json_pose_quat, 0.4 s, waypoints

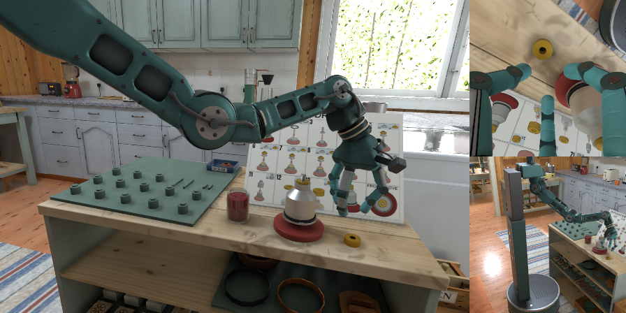R 473 -459 87, -1 1 -100, -20 98 2, 46, tips 0 -32 152, 27 16 152, -27 16 152. Base. Camera -102 -421 340, 89 37 -28, 39 -92 3
{"arm": {"position": [0.473, -0.459, 0.087], "rotation": [0.006, 0.102, -0.995, -0.008], "gripper": 0.046, "thumb": [0.000, -0.032, 0.152], "index": [0.027, 0.016, 0.152], "middle": [-0.027, 0.016, 0.152]}, "base": [0.000, 0.000, 0.000]}

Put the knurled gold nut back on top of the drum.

{"arm": {"position": [0.464, -0.475, 0.061], "rotation": [0.000, 0.089, -0.996, -0.001], "thumb": [0.000, -0.031, 0.152]}}
